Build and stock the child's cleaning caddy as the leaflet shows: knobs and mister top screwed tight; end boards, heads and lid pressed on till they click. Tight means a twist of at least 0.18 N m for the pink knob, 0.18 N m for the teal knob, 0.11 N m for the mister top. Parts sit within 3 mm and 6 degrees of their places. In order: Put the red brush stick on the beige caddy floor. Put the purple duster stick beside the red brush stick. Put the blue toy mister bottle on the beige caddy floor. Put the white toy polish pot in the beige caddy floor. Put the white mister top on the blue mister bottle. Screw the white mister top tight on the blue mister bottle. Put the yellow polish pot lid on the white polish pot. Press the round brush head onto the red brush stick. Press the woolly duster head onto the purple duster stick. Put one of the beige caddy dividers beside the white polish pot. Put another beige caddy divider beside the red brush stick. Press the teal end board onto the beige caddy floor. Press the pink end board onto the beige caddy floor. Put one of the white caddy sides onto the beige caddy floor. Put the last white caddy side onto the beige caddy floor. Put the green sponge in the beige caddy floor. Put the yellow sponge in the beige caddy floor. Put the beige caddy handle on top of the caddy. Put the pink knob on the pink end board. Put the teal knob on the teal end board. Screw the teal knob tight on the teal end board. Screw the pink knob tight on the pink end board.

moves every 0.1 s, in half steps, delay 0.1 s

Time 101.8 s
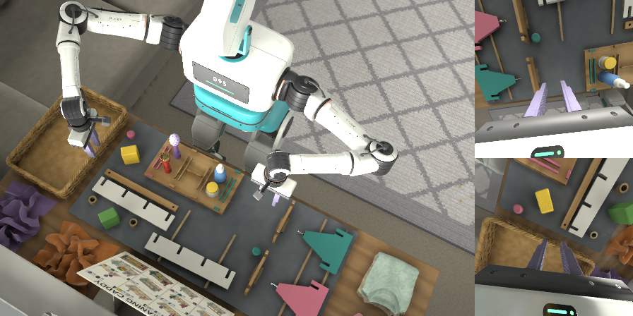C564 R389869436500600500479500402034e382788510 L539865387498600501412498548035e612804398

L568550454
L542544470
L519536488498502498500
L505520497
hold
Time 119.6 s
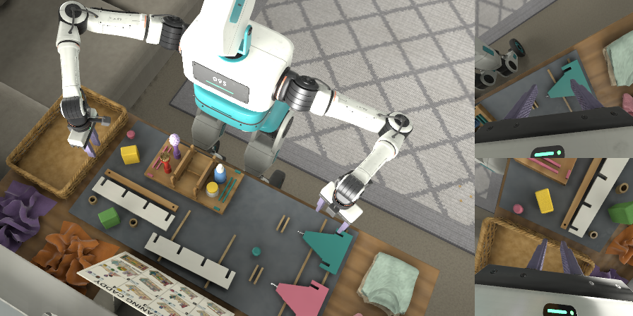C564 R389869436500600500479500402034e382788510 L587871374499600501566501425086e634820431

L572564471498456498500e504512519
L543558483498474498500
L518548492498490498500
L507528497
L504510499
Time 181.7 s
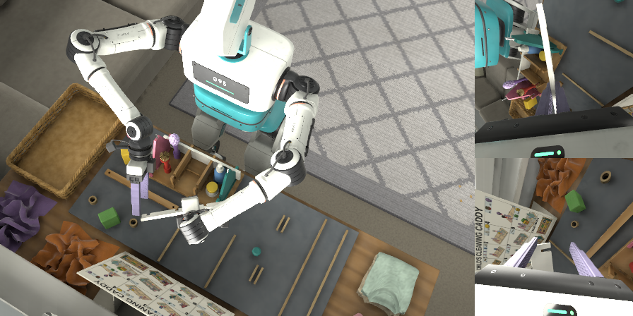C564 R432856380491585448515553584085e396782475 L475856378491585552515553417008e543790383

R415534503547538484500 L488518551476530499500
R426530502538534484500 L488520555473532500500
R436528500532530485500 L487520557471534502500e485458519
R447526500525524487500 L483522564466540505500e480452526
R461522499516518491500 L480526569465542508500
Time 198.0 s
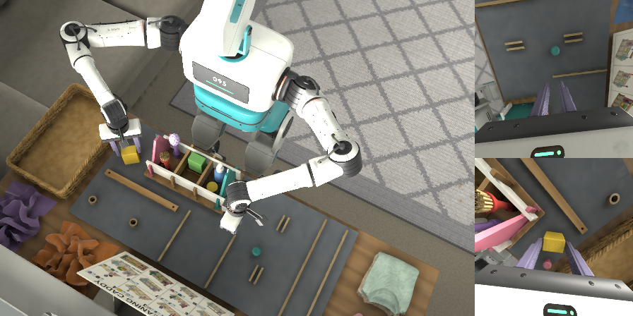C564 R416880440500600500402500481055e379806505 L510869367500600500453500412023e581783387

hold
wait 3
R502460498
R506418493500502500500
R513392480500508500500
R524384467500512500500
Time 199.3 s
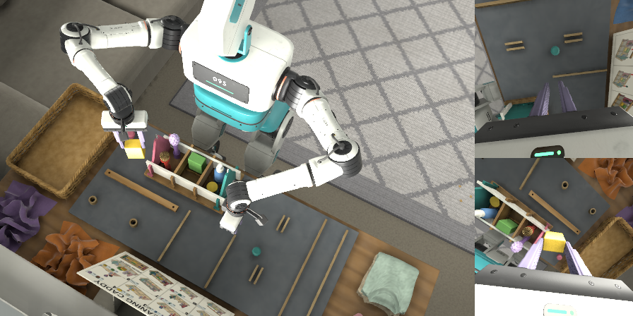C564 R429842426500600500400500501055e388787487 L510869367500600500453500412023e580782386

R620482460498542500500e566462425
R624512479498540500500e561472438
R616538494498536498500e554490445
R592562502498528498500e536508457
R562576508498518498500e522520468
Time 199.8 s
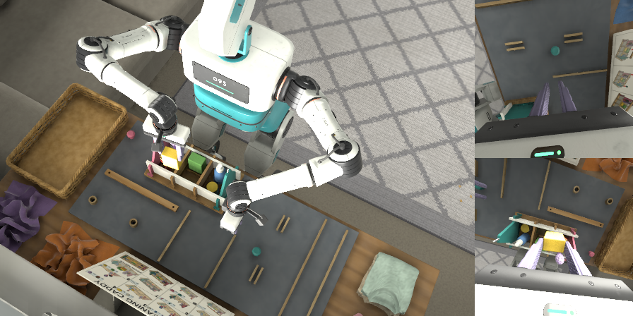C564 R461840417499600501408499538055e406778466 L510869367500600500453500412023e580782387

R533576508498510498500e507528479
R512564503e499528487
R502536500e497516495
R500510500
hold
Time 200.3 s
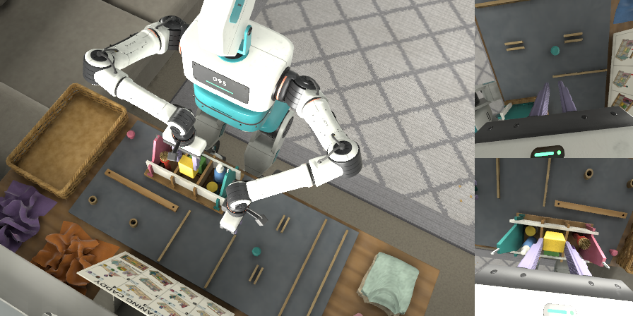C564 R470857418500600500412500547055e408784460 L510869367500600500453500412023e580783387

hold
R500500500
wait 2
R500522500
R500542500502500500500
R500550502
R500548500
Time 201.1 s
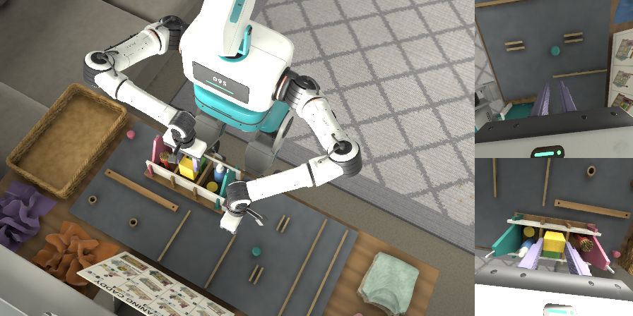C564 R470862418500600501411499547055e408786459 L510869367500600500453500412023e581783387

R500546500
R500542500
R500534500
R500526500
hold
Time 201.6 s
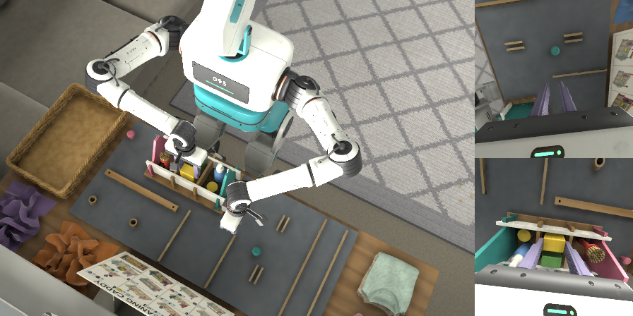C564 R470874418500600501412499547055e408793457 L510869367500600500453500412023e581782387

R500506500
hold
hold
R500506500500500500515
hold
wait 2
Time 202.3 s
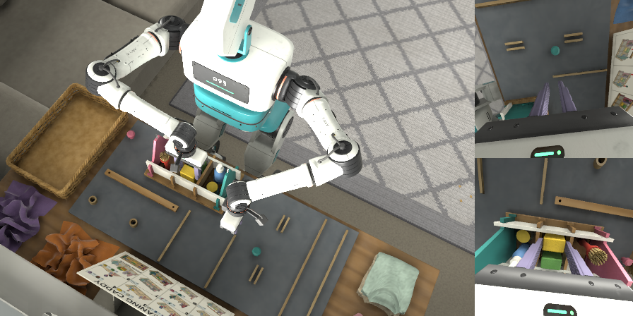C564 R470876418500600501412499547068e408793457 L510869367500600500453500412023e581783386

hold
hold
R500498500
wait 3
R498466500500502500500
R495432497500508500478e496460516
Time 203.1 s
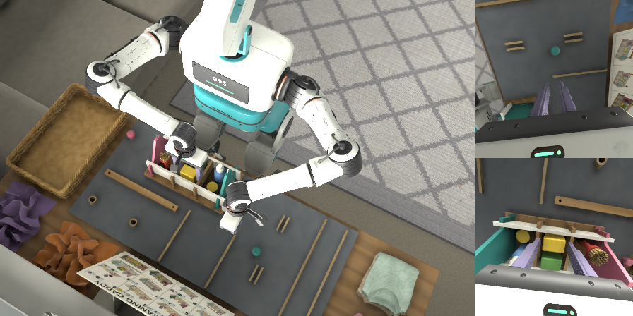C564 R470876418500600501412499547070e408794457 L510869367500600500453500412023e581782387

R483414492500524500500
R473412486500540500500
R463430481500554500500
R457454480500562500500
R456476478500566500500
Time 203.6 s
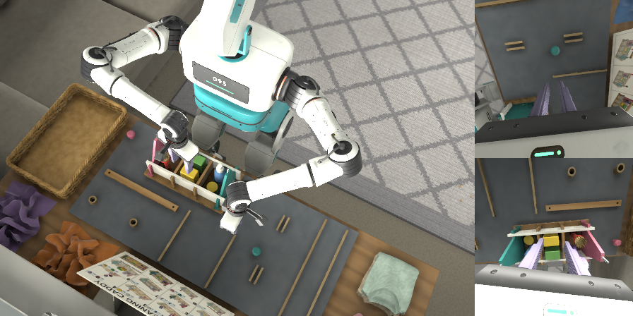C564 R466856416500600500425500566053e406783462 L510869367500600500453500412023e581783387

R454494477500566500500e493486515
R454508477500566500500
R454518477500566500500
R454534477500566502500
R454548477500566502500
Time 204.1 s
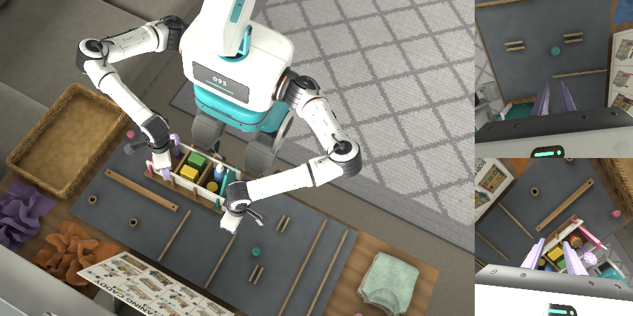C564 R452854409501600500485500599048e403781466 L510869367500600500453500412023e581782387

R456568478500564500500
R457588480500560500500
R467602484500548500500e494538488
R480604489500532502500
R491586494498516502500
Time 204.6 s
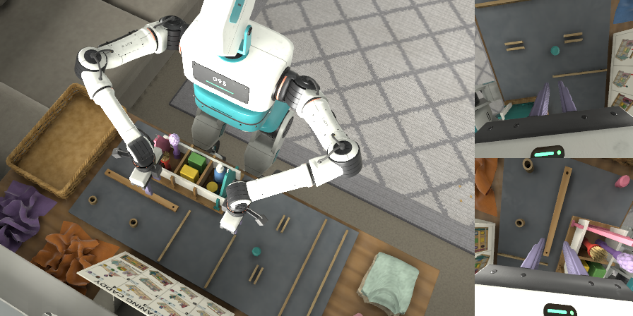C564 R440875404501600501542499591048e401789465 L510869367500600500453500412023e581782387

R497564497
R498532500
R500508500
R500500500500500500500
hold
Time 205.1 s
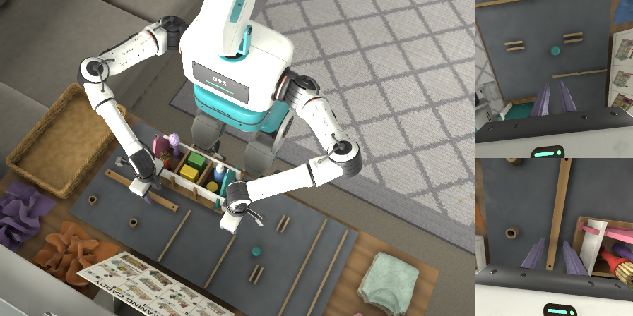C564 R439889403500600500548500588048e401796462 L510869367500600500453500412023e580782386

hold
hold
R502512500
R500526500
R500528500
R500522500
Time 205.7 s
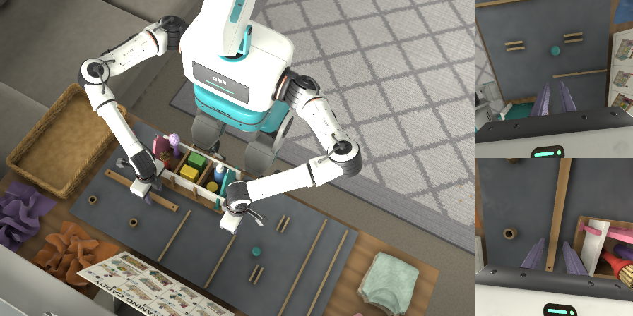C564 R439892403500600501548499588048e401798462 L510869367500600500453500412023e580782386

R500512500498500502500
hold
hold
R498498500500500500462
hold
hold
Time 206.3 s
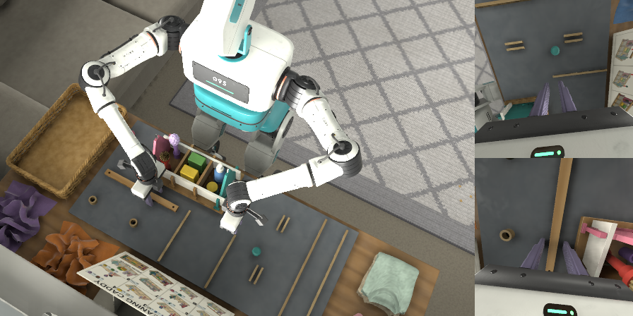C564 R439895403500600500548501588048e401799461 L510869367500600500453500412023e580782386

hold
hold
hold
hold
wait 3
R502474500
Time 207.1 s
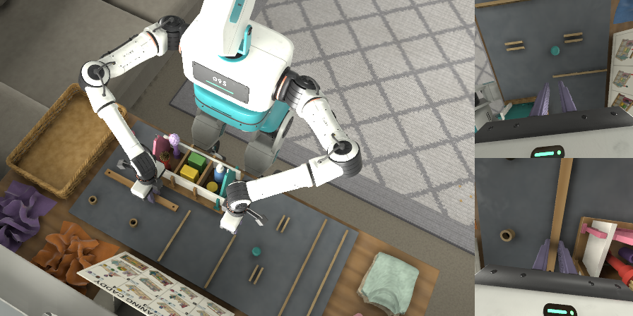C564 R439895403500600500548500588021e401799461 L510869367500600500453500412023e580782386

R502444500
R509414504
R523398507
R538392513e514440509
R553396518e521438507
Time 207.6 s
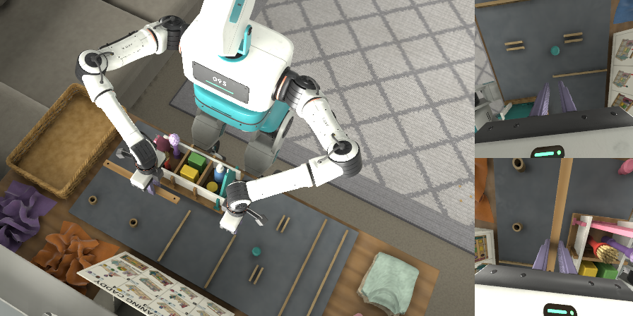C564 R442874404500600499548501588021e401790464 L510869367500600500453500412023e580782386

R567402521e529444500
R576412526502498498500e534450495
R586424530
R593434532
R599450533500498500500
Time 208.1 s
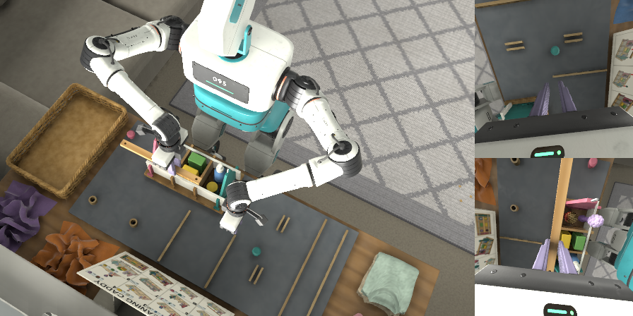C564 R463850411500600500548500588021e409775464 L510869367500600500453500412023e580782387

R599468533
R584490527
R563504521
R533506509
R510502502
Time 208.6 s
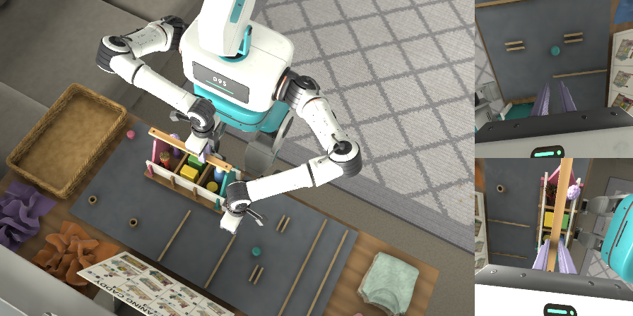C564 R485844418500600500547500588021e423768459 L510869367500600500453500412023e580782386

hold
hold
hold
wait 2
R498512500502500502500
R498526498
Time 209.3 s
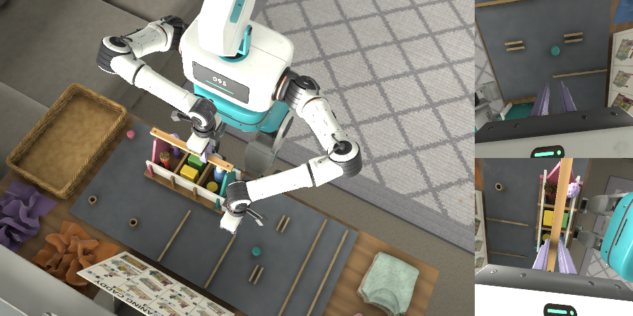C564 R486845418500600500547500588021e423768459 L510869367500600500453500412023e581782387

R498530498
R500528500
R500524502
R500520502
R500510500
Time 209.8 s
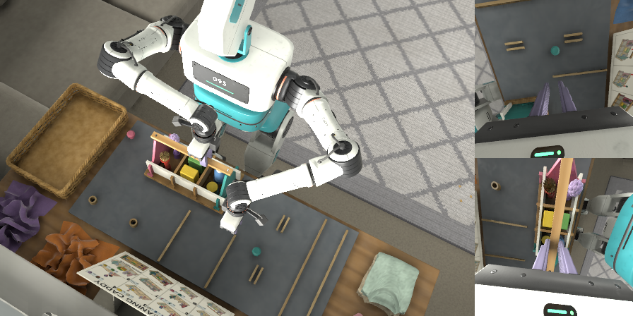C564 R485852418499600500547500588021e423771457 L510869367500600500453500412023e581782387

hold
hold
R500504500500500500515
hold
hold
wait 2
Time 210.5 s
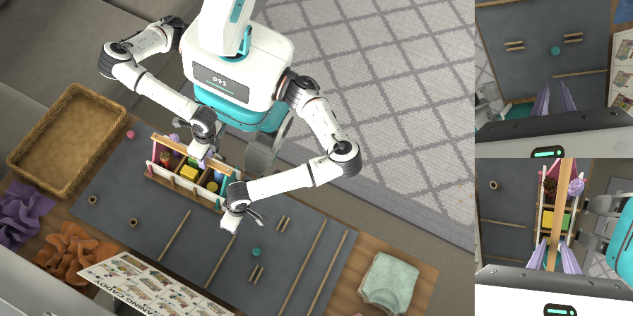C564 R485853418499600500547500588035e423772457 L510869367500600500453500412023e581783387

hold
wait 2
R483474511500498500500e485484519
R459450526500496500520e464474539
R430448546500494500500e435480561
R404458560502490500500e416490579
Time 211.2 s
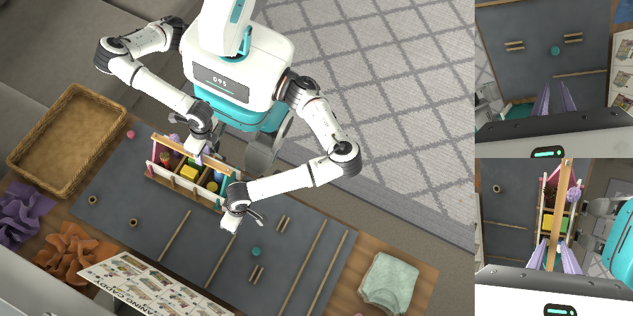C564 R481848420499600500545500589036e419769461 L510869367500600500453500412023e581782387

R392470568502488500500e407504592
R390482569502488500500e410516598
R389496571502488500500e417528604
R387508571502488500500e426540608
R388520569502488502500e436550611
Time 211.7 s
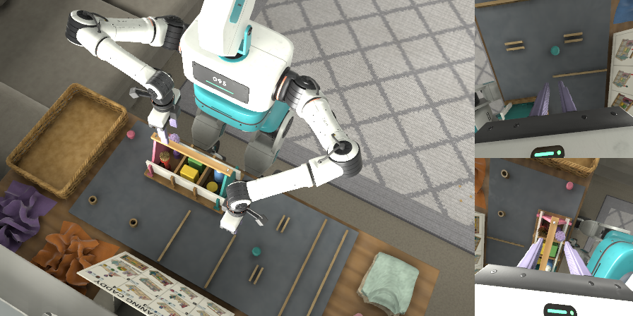C564 R453841439500600499536501593056e395771487 L510869367500600500453500412023e581783387

R392532570502490502500e448560611
R397548567503490503500e459568610
R402564562502490502500e472576606
R416586553502492502500e483574593
R433604542502492502500
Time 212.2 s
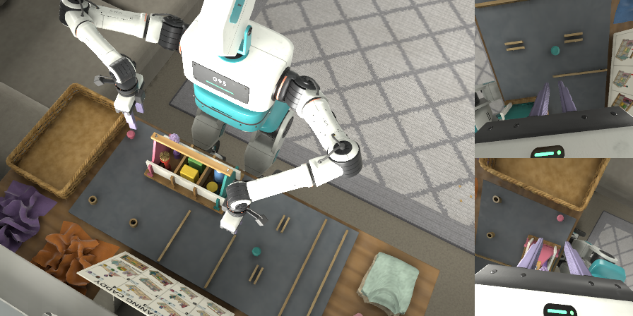C564 R424851457500600499526501597056e381789519 L510869367500600500453500412023e581783387

R457614527
R476614515502498500500
R490594508
R497568503
R500536500500500502500
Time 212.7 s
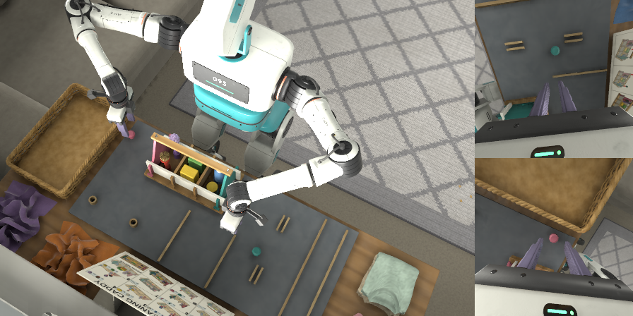C564 R413880464500600500522499598056e380804530 L510869367500600500453500412023e581782386

hold
hold
hold
hold
R500518500
R500536502
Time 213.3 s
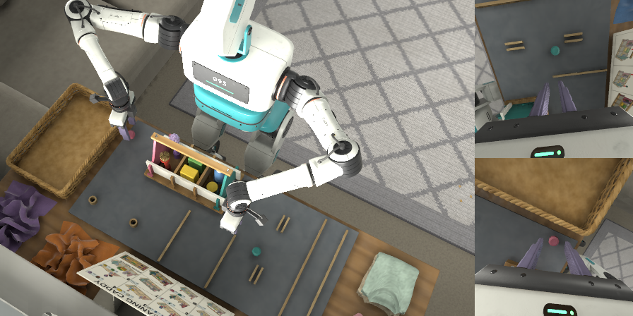C564 R413885464499600500522500598056e380805530 L510869367500600500453500412023e581782386

R500538502e499504494
R500528500498502500500e498498498
R500514498e500502500
hold
hold
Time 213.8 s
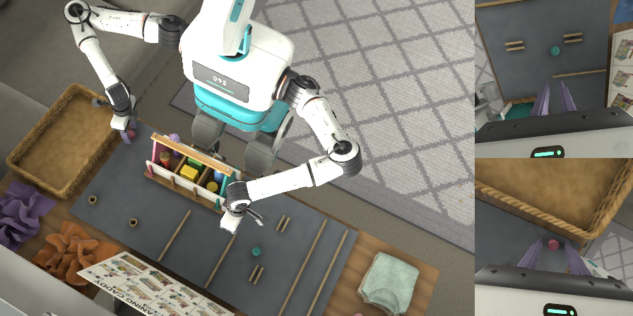C564 R413892464500600500523500597056e379806528 L510869367500600500453500412023e580782386

R498498500500500500461
hold
R500500500
hold
hold
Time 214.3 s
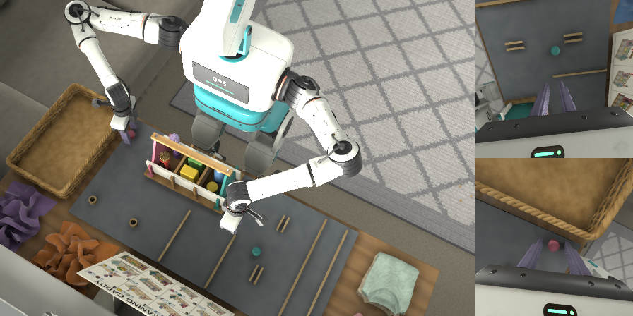C564 R413893464500600500523500597052e379806529 L510869367500600500453500412023e581783387

hold
hold
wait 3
R502464498500496500500
R505426497500492500500
R512400491500480500500
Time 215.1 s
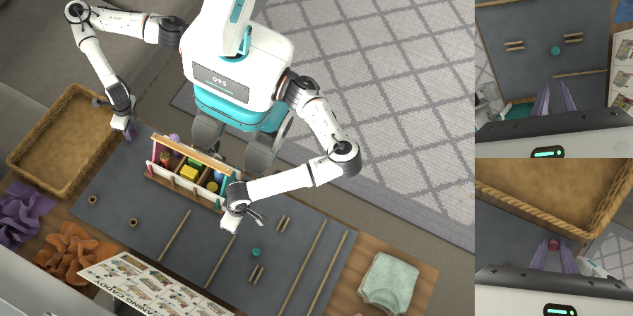C564 R413889464500600499522501598028e380805529 L510869367500600500453500412023e581783387

R523386481502466500500
R535386473502450500500e500448453
R542396467502438498500e503442443
R547410466502434498500e508442436
R547424464500432500500
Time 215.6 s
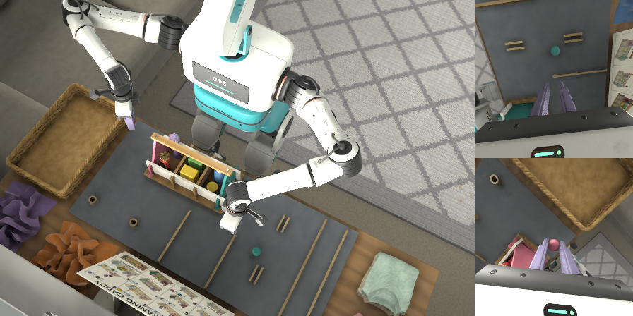C564 R421860458500600499484501599028e380794522 L510869367500600500453500412023e580782386

R547434464500430500500
R547442464500432500500
R547450464500432500500
R545456465500434498500e521470443
R543462465500436498500e522472448
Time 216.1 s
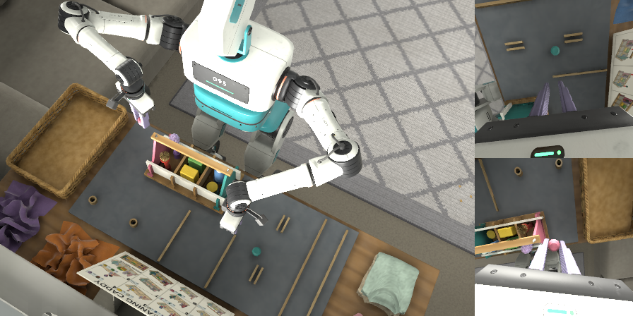C564 R434842448499600500427500568028e384783504 L510869367500600500453500412023e580782386

R541468466500438500500
R532482475498452500500
R522494483498468500500
R510498492500484500500
R503498497
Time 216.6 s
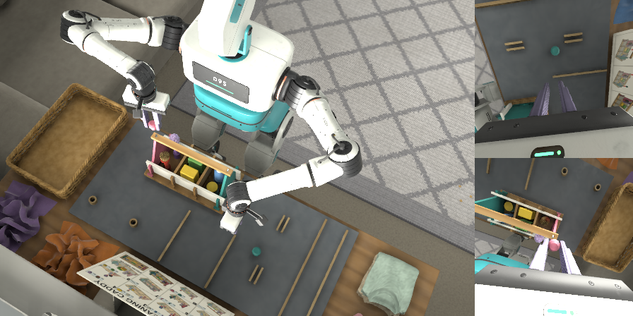C564 R443835440500600500403500525028e389778491 L510869367500600500453500412023e580782386

hold
R500500500498500500500
hold
R500500500500500500500
hold
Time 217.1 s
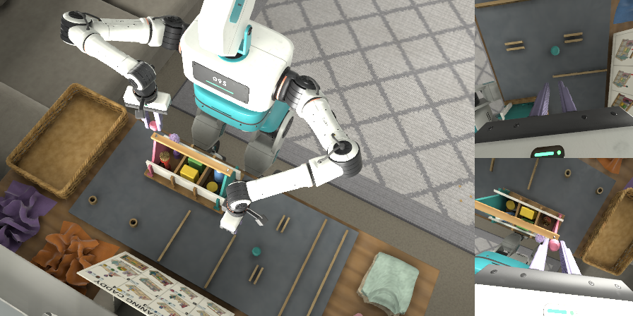C564 R444835440500600499403500523028e389778491 L510869367500600500453500412023e580782386

hold
R500520502
R498538502
R498544500
R500542500e496512499
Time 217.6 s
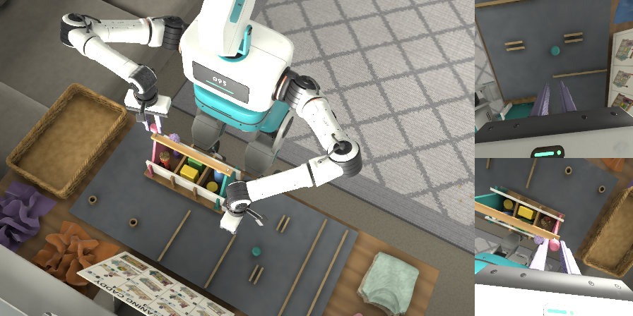C564 R444840440500600500403500523028e389780491 L510869367500600500453500412023e581782386

R500534500
R500522500
R500512500
hold
hold
L510508490500480500524
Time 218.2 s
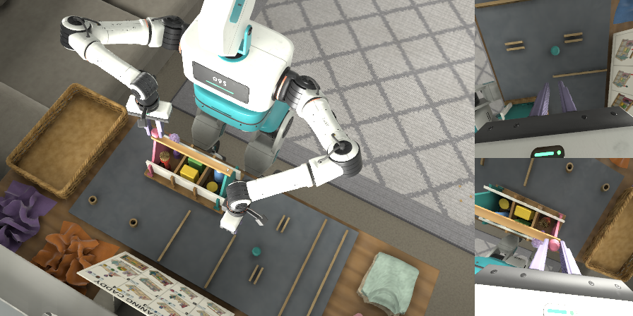C564 R444847440500600499403500523028e388783490 L510869367500600500453500412023e581782387

L523516481500458500500e521520499
L533522473500444500500e529530498
L538526468500436500500e526522502
L540528468500434500500e526524502
L540530468500434500500e525532499
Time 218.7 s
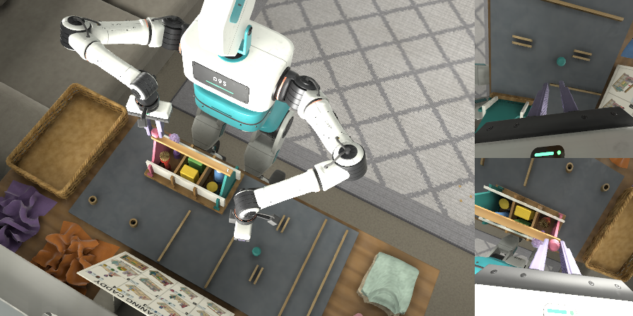C564 R444847440500600499403500523028e388783490 L516873363500600500485500401027e585787386

L538534468500434500500
L535534471500440500500
L528532478500454500500
L520528484498468500500
L508514492498484500500
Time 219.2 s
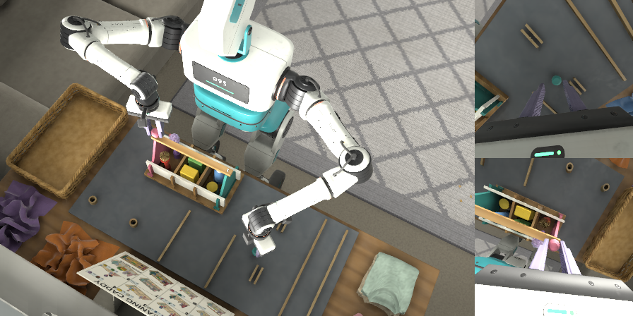C564 R444847440500600499403500523028e388783490 L527883354500600501547501412047e591794387

R500504502
L500500500
hold
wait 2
L498518500
L498536502
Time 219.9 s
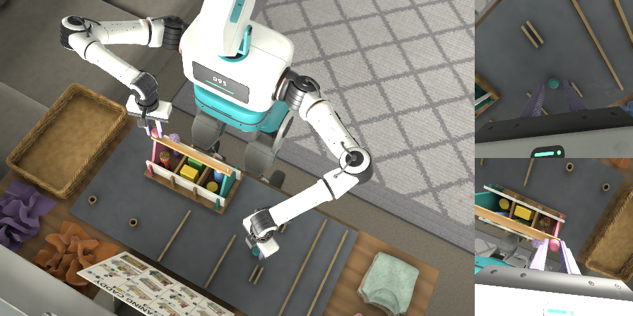C564 R444847440500600499403500523028e388783490 L528885353500600500553500415047e591794387

L498538500
L498530500
L500516500
hold
hold
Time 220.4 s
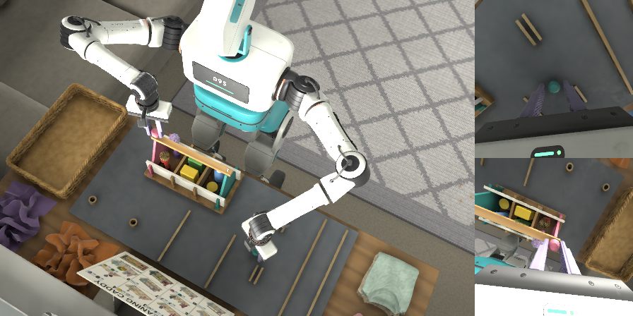C564 R444847440500600499403500523028e388783490 L528893353500600500553500415047e590798385

L498500500500500500469
hold
hold
hold
hold
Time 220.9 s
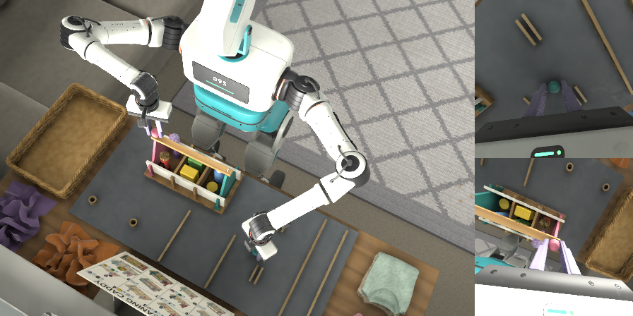C564 R444847440500600499403500523028e388783490 L528893353500600500553500415037e590798385

hold
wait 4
L499482506500494500500
L495462513500488500500
L484444533500470500500
L476432552502450500500
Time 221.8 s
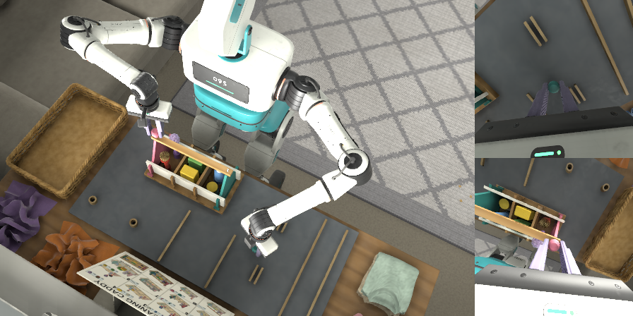C564 R444847440500600499403500523028e388783491 L527887355500600500560500420028e591796386

L471428563502442500500
L470428567502438500500
L470430569502436498500
L470432567502436498500
L468434567502436500500e481454510
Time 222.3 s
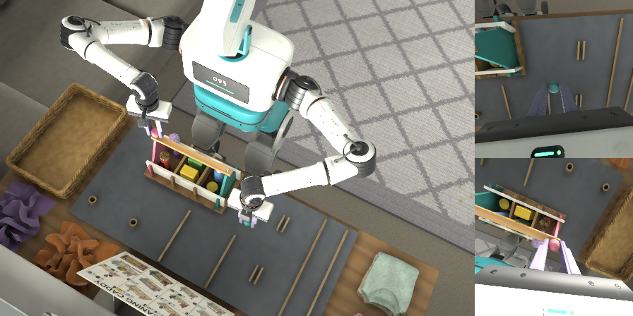C564 R444847440500600499403500523028e388783490 L519867373500600500594500465028e592787389

L468434569502434500500e479450512
L470436569502434498500e477450513
L470438569502436498500e474450515
L468438567502436500500e473448519
L468438567502436500500
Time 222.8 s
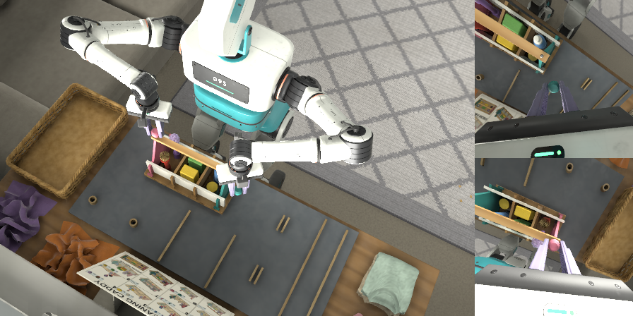C564 R444847440500600499403500523028e388783491 L511849392500600499596500527028e586774393

L471442565502438500500
L474450562502442500500
L479464547502456500500
L485480529502470500500
L491492514502484500500
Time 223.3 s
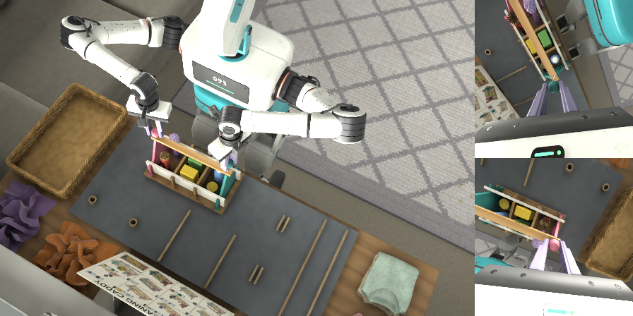C564 R444847440500600499403500523028e388783490 L504836407500600499573500569028e579760399

hold
L500500500
hold
hold
hold
L502518498
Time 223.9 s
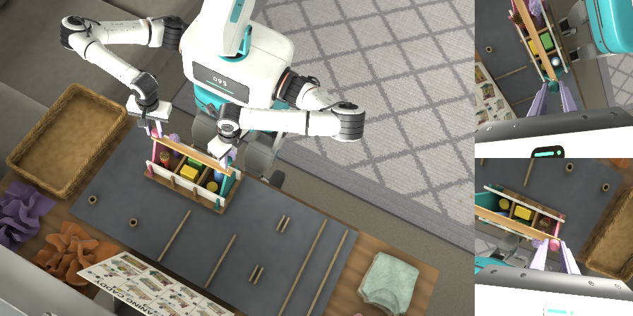C564 R444847440500600499403500523028e388783491 L503835409500600500568500574028e578759400

L503536497
L503544497
L500542498
L500534500e495504497
L500524500
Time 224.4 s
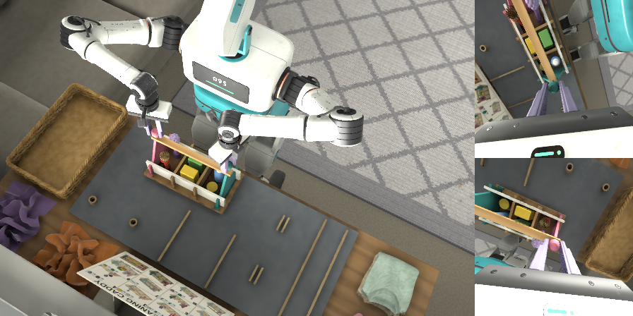C564 R444847440500600499403500523028e388783491 L504844408500600500568500574028e577762398

L500512500
hold
hold
R500506502502538500500 L500504498498544500500
R500506500502578500500 L500506498498588500500
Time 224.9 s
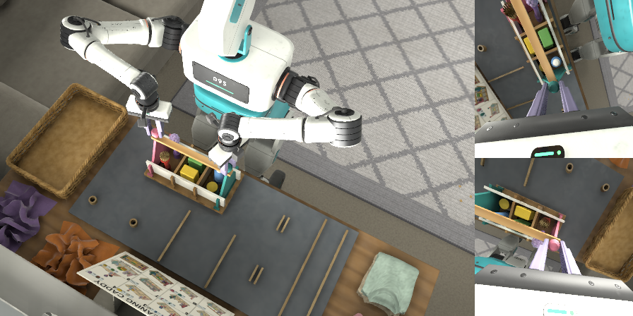C564 R444847440500600499403500523028e388783491 L504847408499600500568500574028e577762398

R500506500502590500500e505482505 L500506498500602500500
R500506502500592498500 L500506500500602500500
R500506502500592498500 L502506500500602500500e502524484
R500506500502592498500 L502506500500604500500
R500506500502592498500e507480506 L502506500500604500500
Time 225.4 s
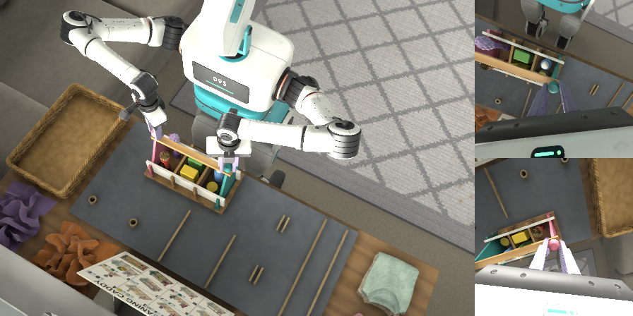C564 R444847440500600499449501586028e389779492 L504847408500600500600500492028e577769393

R500506500500592500500 L502506500500602500500
R500506500500592500500 L502506500500604500500
R500506500500592498500e508482508 L502506500500604500500e501522488
R500506500500592500500 L502506500500602500500
R500506500500592500500 L502506498500602500500
